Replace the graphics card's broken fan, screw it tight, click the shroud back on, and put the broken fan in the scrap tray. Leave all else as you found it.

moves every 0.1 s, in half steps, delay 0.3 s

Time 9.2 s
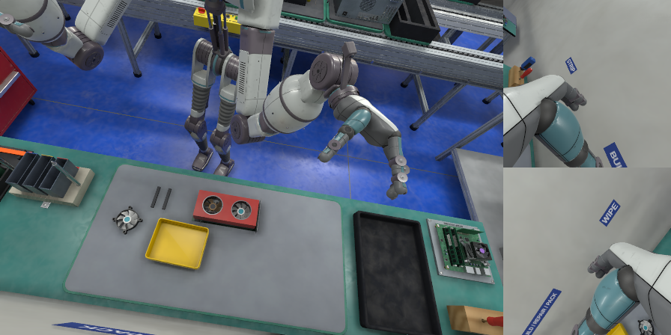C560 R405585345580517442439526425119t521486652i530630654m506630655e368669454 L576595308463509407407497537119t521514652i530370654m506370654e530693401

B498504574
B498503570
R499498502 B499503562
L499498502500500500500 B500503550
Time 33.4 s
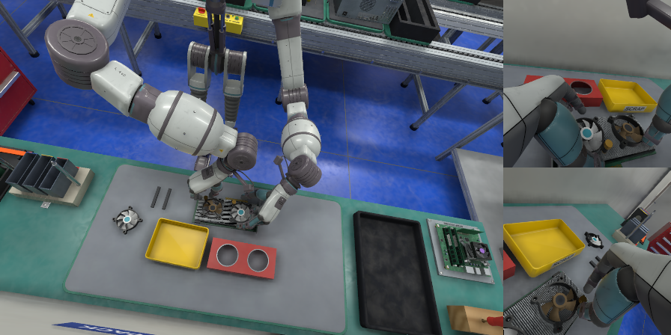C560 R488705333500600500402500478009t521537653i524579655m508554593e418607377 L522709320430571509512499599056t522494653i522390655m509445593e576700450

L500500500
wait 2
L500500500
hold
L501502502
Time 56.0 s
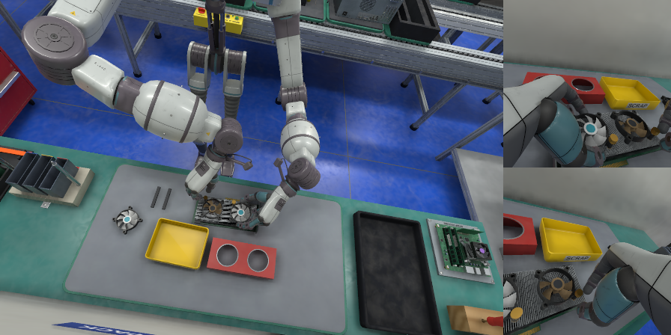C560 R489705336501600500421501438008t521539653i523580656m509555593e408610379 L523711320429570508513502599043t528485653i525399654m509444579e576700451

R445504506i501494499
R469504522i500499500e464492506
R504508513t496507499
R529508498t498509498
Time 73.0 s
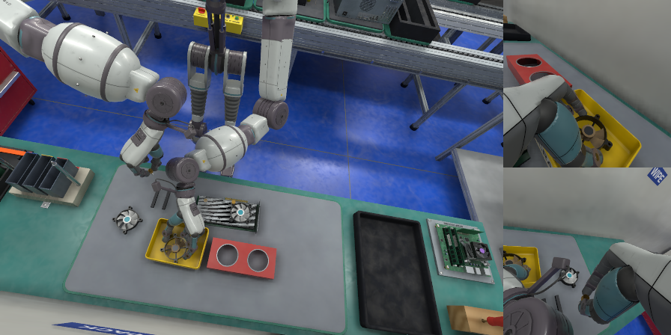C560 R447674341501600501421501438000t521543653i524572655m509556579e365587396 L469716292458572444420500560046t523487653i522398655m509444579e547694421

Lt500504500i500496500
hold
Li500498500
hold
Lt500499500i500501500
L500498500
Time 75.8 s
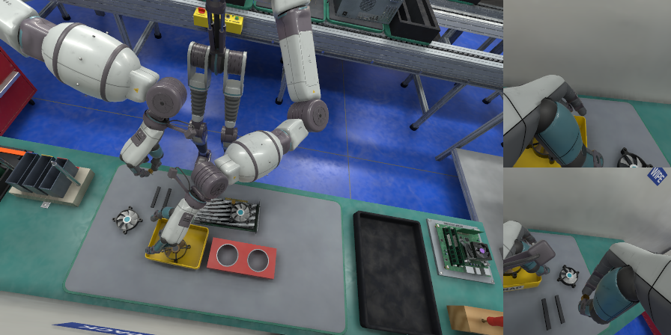C560 R447675341500600501421501438000t521543653i524572655m509556579e365587396 L451700298430572503504499600049t522490653i522394655m509446593e577667397

L474502503502538501500e477460459
L470500505502538501500
L468504505500538500500
L463506509500538500500
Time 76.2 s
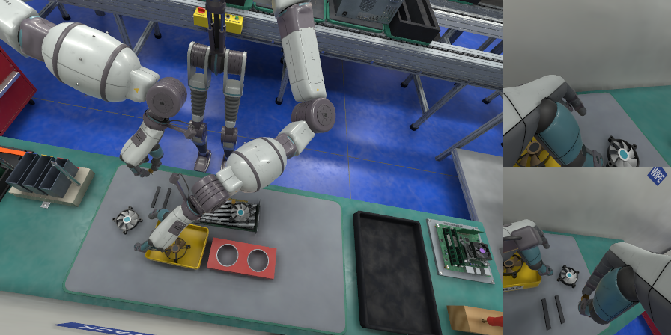C560 R447675341500600501421501438000t521543653i524572655m509556579e365587396 L446700300434572522531499595049t522490653i522394655m509446593e575658388

L461508509500538500500
L461510509500536500500
L467510510500528500500
L477508507500520500500
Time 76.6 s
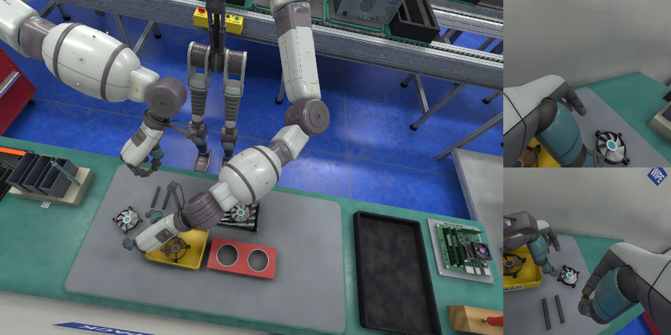C560 R447674341500600501421501438000t521543653i524572655m509556579e365587396 L439701302443571541558499582049t522490653i522394655m509446593e563656383

L488502503500512500500
hold
hold
hold
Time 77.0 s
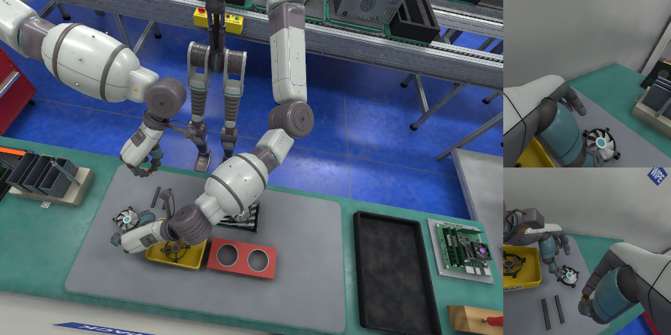C560 R447675341501600501421501438000t521543653i524572655m509556579e365587396 L434702304450571549569499572049t522490653i522394655m509446593e552656380

L492510507t500501500i500499500
L484518517502498499500t500504500i500496500
L473530529
L470534532500498500500i500497500
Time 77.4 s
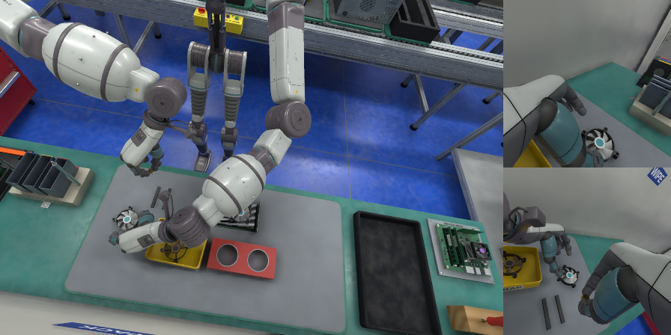C560 R447674341501600500421501438000t521543653i524572655m509556579e365587396 L433703305450571550570499571050t522490653i522394655m509446593e552656380

L473540529e491518513
L483544520500498500500t500501500e491516511
L492538509e490512509
L497532503
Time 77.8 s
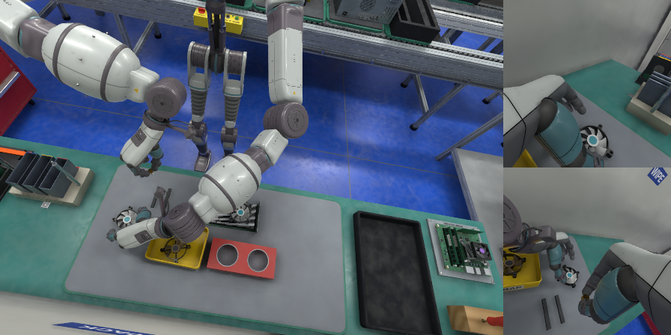C560 R447674341501600501421501438000t521543653i524572655m509556579e365587396 L428708310450571550570498572055t522493653i522390655m509446593e550660383

L500518500
hold
hold
Lt500499500i500501500
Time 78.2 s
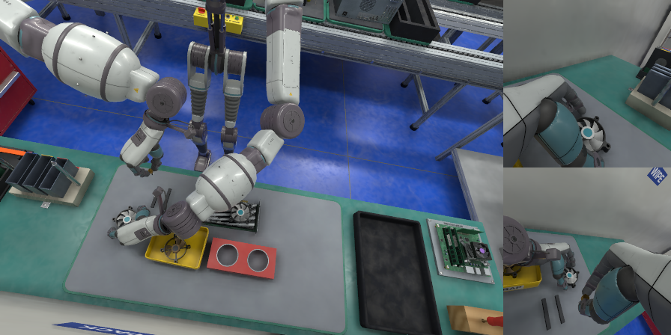C560 R447674341501600500421501438000t521543653i524572655m509556579e365587396 L426716312450571550569498572056t521494653i521390655m509446593e548662384

Lt500496500i500504500
hold
Lt500495500i500505500
Lt499496500i499505500
Lt499496500
Lt499496500i499505500
Lt500496500i500505500
Lt500496500
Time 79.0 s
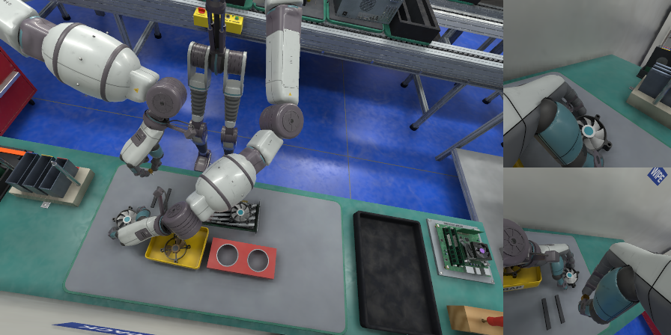C560 R447675341501600501421501438000t521543653i524572655m509556579e365587396 L426716312449571549569499572046t522487653i521396655m509446593e548662384

Lt500496500i500505500
Lt500501500
Lt499497500
Lt500490499i501510499m500500497
Lt501483499i502517499m500501496
L500498500t501482498i502517498
L500482500t500481498i501519498m500500496
L500462500m500500496
L504440499t501481498m500500496
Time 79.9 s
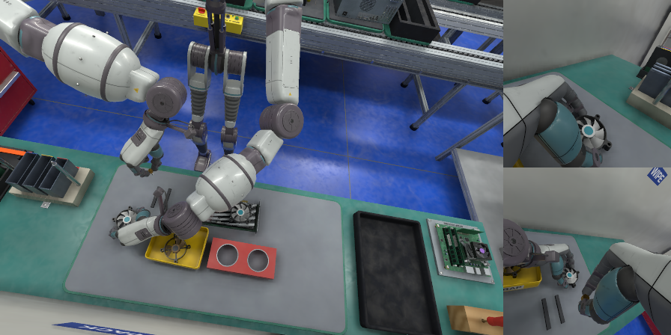C560 R447675341501600501421501438000t521543653i524572655m509556579e365587396 L427716312450571549569499572042t522485653i522399655m509446589e548662384

L513432500500498500500m500500496
L543444506500490500500e573484500
L578464510500480500500m500500496e609492516
L604486513502474501500e629498533
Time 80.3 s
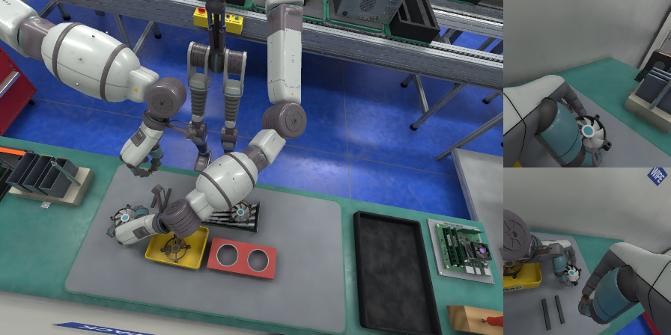C560 R447674341501600500421501438000t521543653i524572655m509556579e365587396 L427707312450571549569499573041t521485653i521399654m509446585e553659383

L611490515501472502500m500499497
L613494515501472502500
L611496515500472500500
L611496515502474499500m500499499
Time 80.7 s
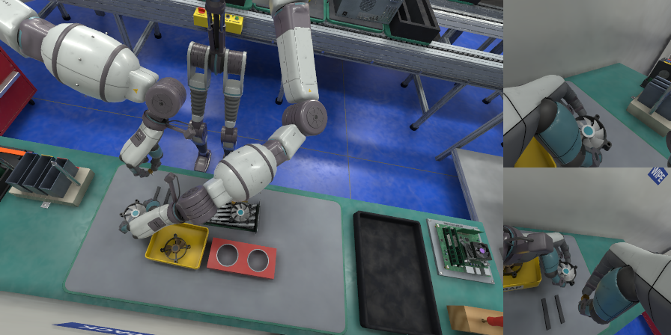C560 R447675341501600501421501438000t521543653i524572655m509556579e365587396 L443700313443571541557498582041t521485653i521399654m509446581e577657388

L611496515502474499500
L611500515501474502500e597480559
L611500515501474502500
L611502515500476500500
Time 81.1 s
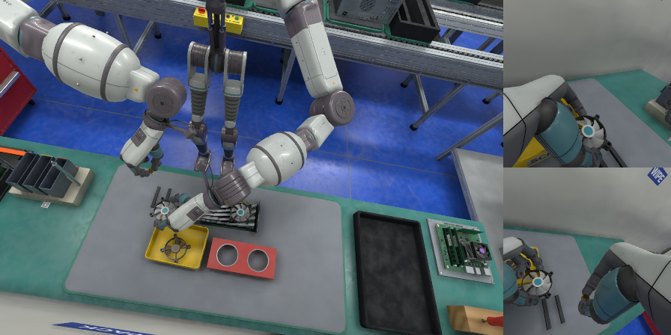C560 R447674341501600500421501438000t521543653i524572655m509556579e365587396 L466699316436571529540499592042t521485653i521399654m509445579e600655400

L608506514502478499500
L604510513500482500500
L597512511500486500500
L576512509500490500500
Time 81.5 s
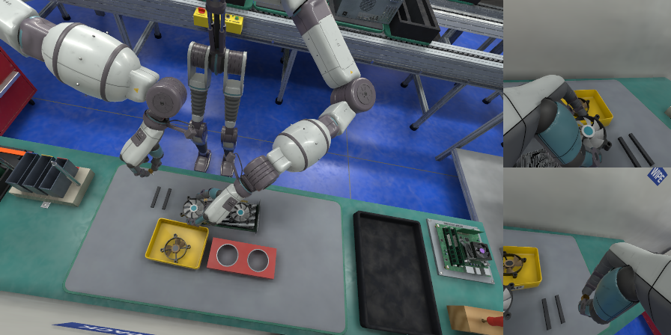C560 R447674341501600500421501438000t521543653i524572655m509556579e365587396 L488699319432571516522499597042t521485653i521399654m509444579e618651414

L554508505502492499500
L526506505
L509502502
L498500501500500500500
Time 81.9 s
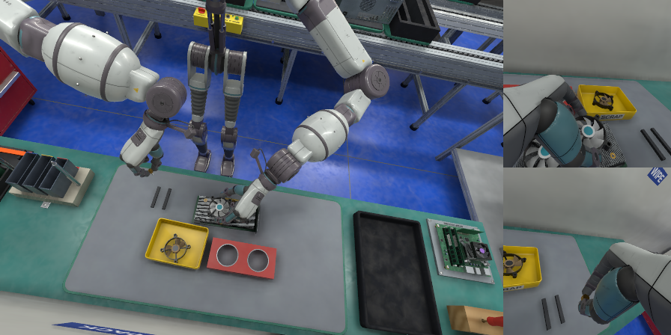C560 R447674341501600500421501438000t521543653i524572655m509556579e365587396 L507701321430571509512499599042t521485653i521399654m509444579e628647423

hold
L500500500
hold
L498500501
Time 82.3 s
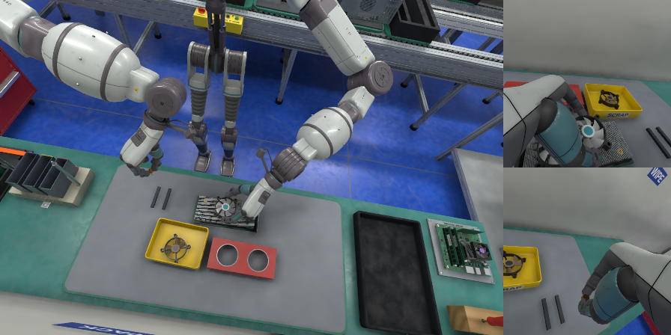C560 R447675341501600501421501438000t521543653i524572655m509556579e365587396 L508701322431571509511499599042t521485653i521399654m509444579e628646424

L480506502e491506492
L462510505
L447516505
L445518506498500501500
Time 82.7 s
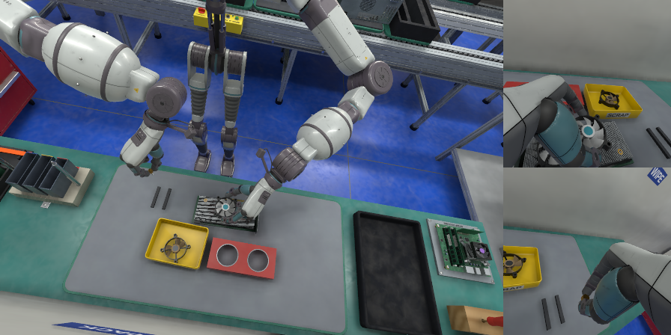C560 R447674341501600500421501438000t521543653i524572655m509556579e365587396 L508701322431571509511499599042t521485653i521399654m509444579e628647423

L462522505
L484522503
L500518500
L502516499
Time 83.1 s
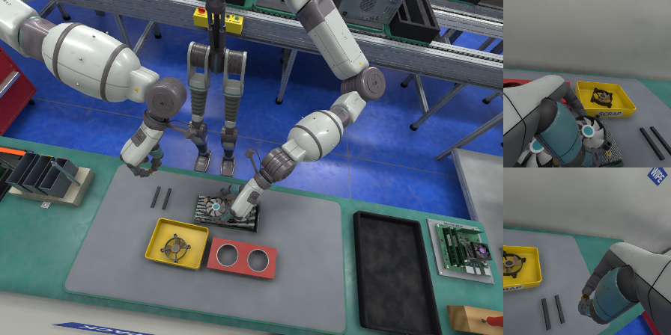C560 R447675341501600501421501438000t521543653i524572655m509556579e365587396 L497705323430571509512499599042t521485653i521399654m509444579e622654421

L500514500
L500514500t500481498i503518499
L499510498
hold
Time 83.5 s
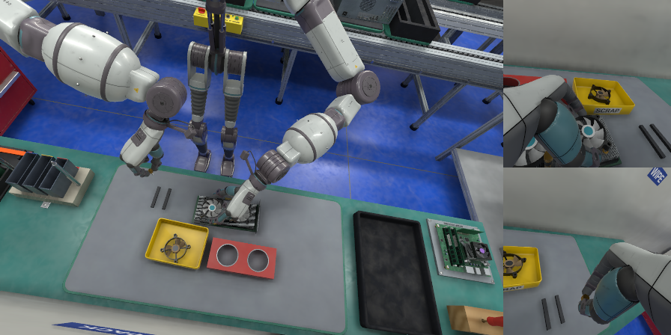C560 R447674341501600500421501438000t521543653i524572655m509556579e365587396 L497708323430571509512499599042t522485653i521400654m509444579e621655422

hold
L498502501t499485499i501513499
L498498501t500495500i501505500
Lt500501500i500499500
R502500499 L499496498
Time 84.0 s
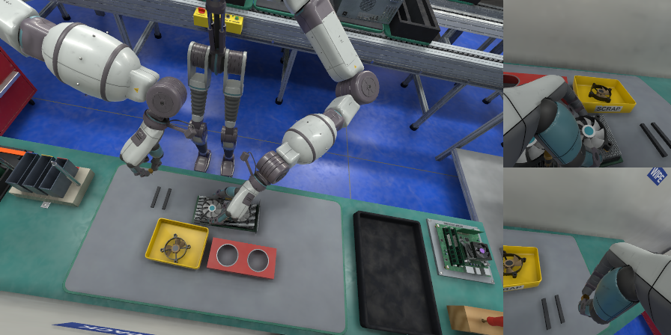C560 R447674341501600500421501438000t521543653i524572655m509556579e365587396 L497710323430571509511499599042t522485653i522400655m509444579e621655422

R515506495 L500480500t500501500
R535516492 L502460499i500499500
R559528487 L520448496t500503500i500497500
R576536482e569526459 L542448494t500506500i500493500m500501504
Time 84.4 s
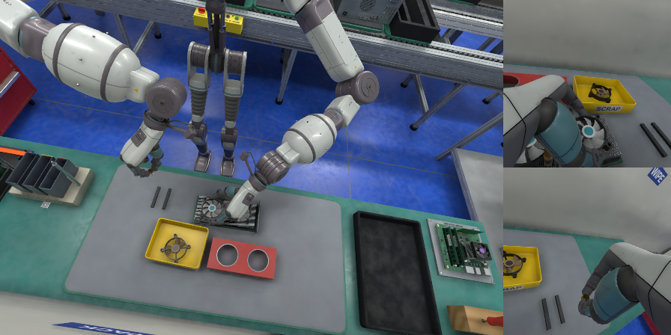C560 R448675341501600501421501438000t521543653i524572655m509556579e366588395 L497708323430571509511499599046t522487653i522398655m509444579e621655422

R587542479e583528455 L571466492t500508500i500492500m500501508
R593542477e588530458 L589488491t500505500m500502509
R592546481e587536462 L595506491m500500509
R586544481498498499500e582536468 L585512490m500500506
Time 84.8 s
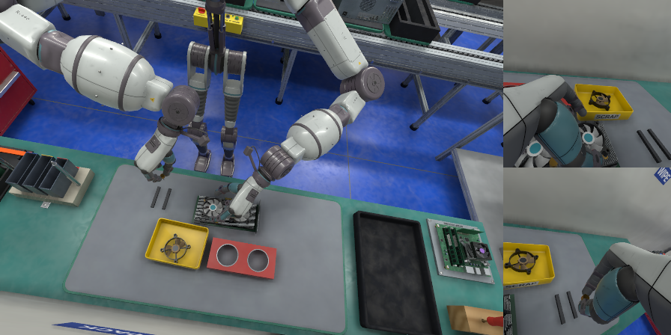C560 R460681338501600501421501438000t521543653i524572655m509556579e380593388 L502699322430571508511500599051t522491654i522393655m509445581e627647423

R573544485e572536477 L555530494m500499504
R559546489e562534484 L524546497
R546538493 L506550498m500500501
R532532497 L500544500
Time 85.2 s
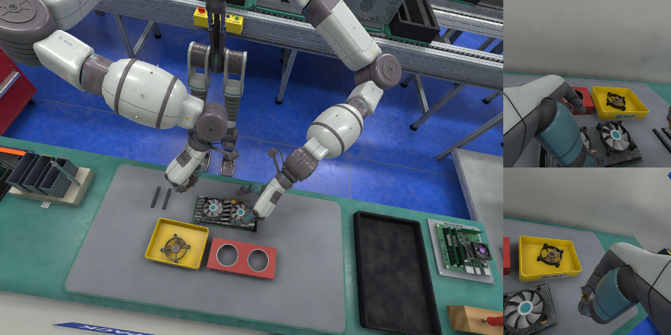C560 R480691334500600501422501438000t521543653i524572655m509556579e397600381 L522701320430571508511500599057t522495654i521389655m509446592e634639427

R516516497 L499526502
R506506500
hold
hold
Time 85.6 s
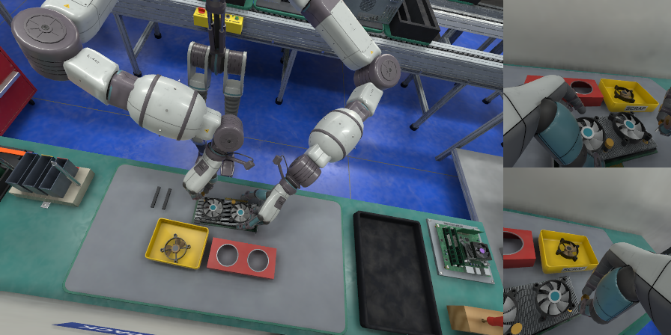C560 R487697332501600500422501438000t521543653i524572655m509556579e405605379 L522709320430571509511499599057t522495653i521389655m509446593e632642427

hold
L499500498
hold
hold
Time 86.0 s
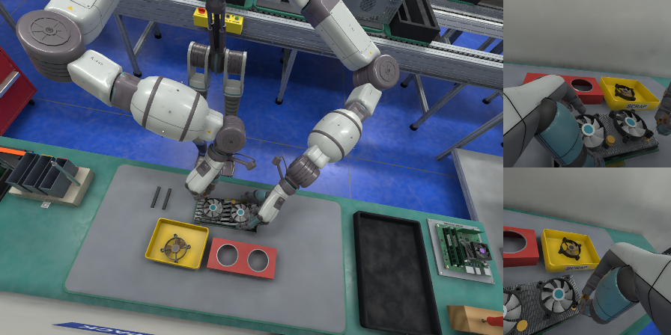C560 R487698333501600500422501438000t521543653i524572655m509556579e405605379 L522710321430571508511499599057t522495653i521389655m509446593e633642427

R500496500
R500494500 L500498500
hold
hold
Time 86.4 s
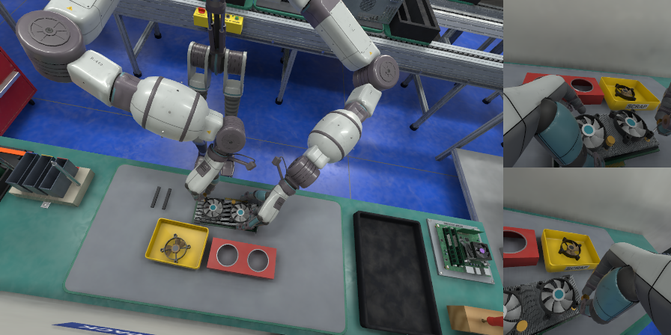C560 R487698333501600500422501438000t521543653i524572655m509556579e405605379 L522710320430571508511499599057t522495653i521389655m509446593e632642427

hold
R489496505 L500484500
R474492512 L498464501
R458488519 L488446501
R447486526e448482513 L470444505
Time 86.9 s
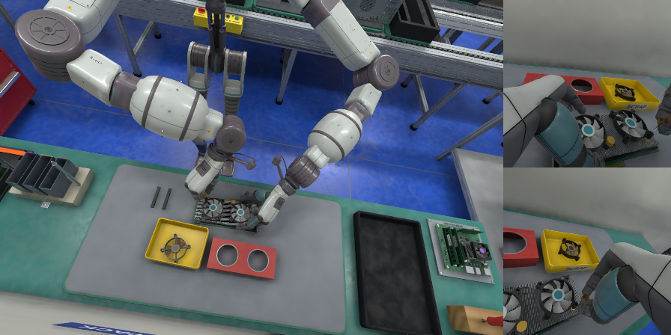C560 R487697333501600500422501438000t521543653i524572655m509556579e404605379 L522709320430571508511499599057t522495653i521389655m509446593e633642427

R441484528e442478517 L443460506500498500500
R443484527e445480518 L421482509
R454488522 L409498510
R469492515 L413504509500498500500
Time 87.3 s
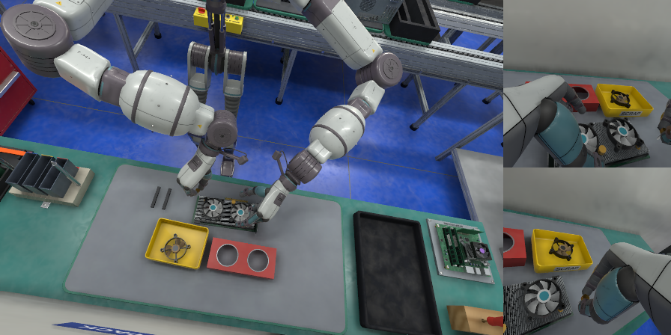C560 R478694337501600500422501437000t521543653i524572655m509556579e393602382 L518699321430571508511500599057t522495653i521389655m509446593e633641426

R485494506 L439520505e464540485
L466540506
L490546503
R502500499 L498538501
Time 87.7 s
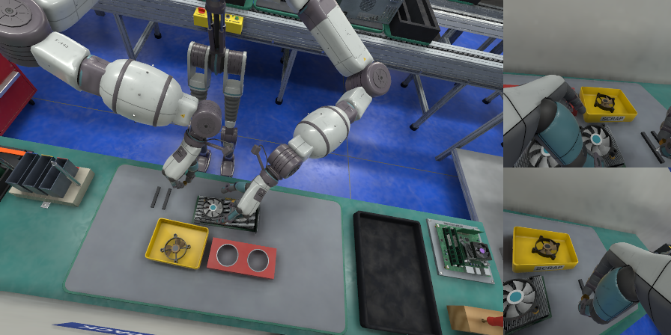C560 R470692341501600500422501437000t521543653i524572655m509556579e386600385 L501699322430571507510499600057t522495654i521389655m509446593e624651422

L502522499
hold
hold
hold
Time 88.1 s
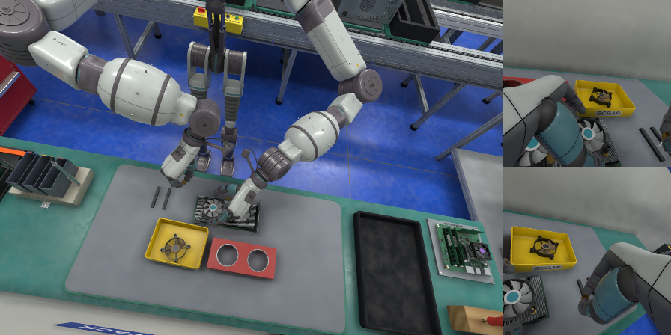C560 R470692341501600500422501438000t521543653i524572655m509556579e386600385 L499707323430571507510499600057t522495654i522389655m509446593e622654422

hold
hold
hold
Lt500497500i500502500
Lt500496500i500504500
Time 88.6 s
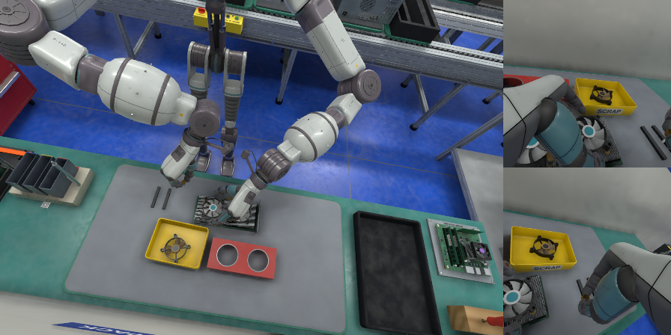C560 R470692341501600500422501438000t521543653i524572655m509556579e386600385 L498707323430571507510499600057t522495654i522389655m509446593e622654422

hold
Lt500496500i500504500
Li500504500
Lt500497500i500504500
Lt500496500i500504500
Li500504500
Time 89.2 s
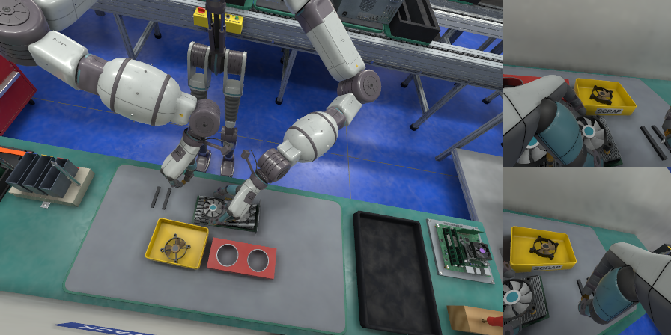C560 R470692341501600500422501438000t521543653i524572655m509556579e386600385 L498707323430571507510499600049t522490654i522394655m509446593e622654422

Lt500496500i500504500
Lt499500500i500501500
Lt500494500i501506500m500500499
Lt500487499i501513499m500501496
Lt501482498i502517498
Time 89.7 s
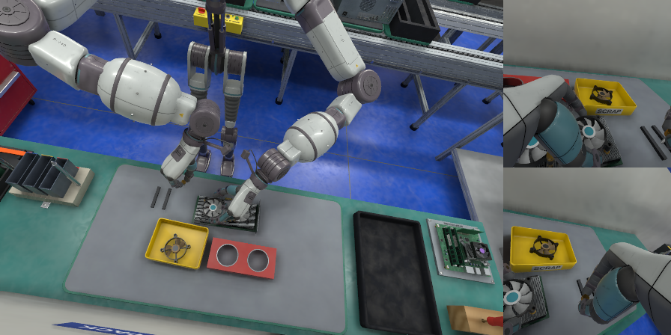C560 R470692341501600500422501438000t521543653i524572655m509556579e386600385 L498707323430571507510499600045t522487653i521398655m509446593e622654422

Lm500500496
Lt501481498i502519498m500500496
Lm500500496
L498498499500502500500m500500496
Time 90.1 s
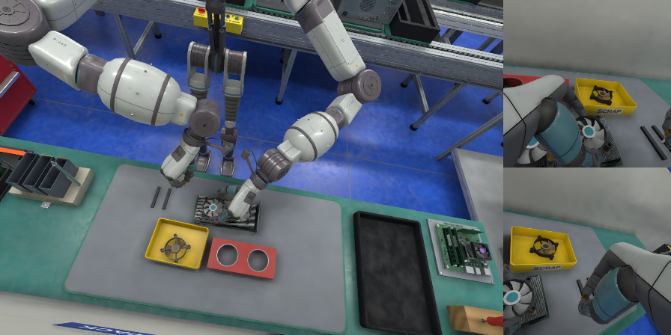C560 R470692341501600500422501438000t521543653i524572655m509556579e386600385 L498707323430571507510499600042t522485653i522400655m509446589e622654422

L496498499500504500500m500500496
L496498499
Lt502481498m500500496
hold
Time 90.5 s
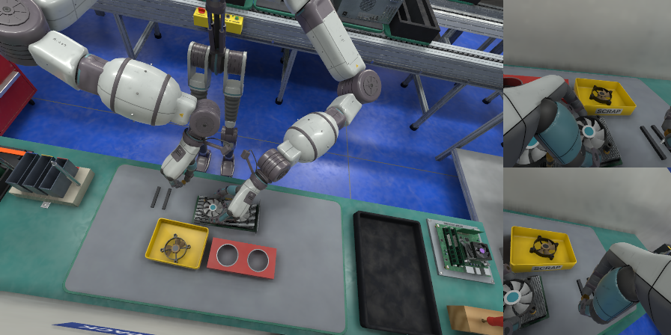C560 R470692341501600500422501438000t521543653i524572655m509556579e386600385 L498707323430571508511499599042t521485653i522400655m509446583e622654421

hold
L499502502m500498498
hold
L499506502
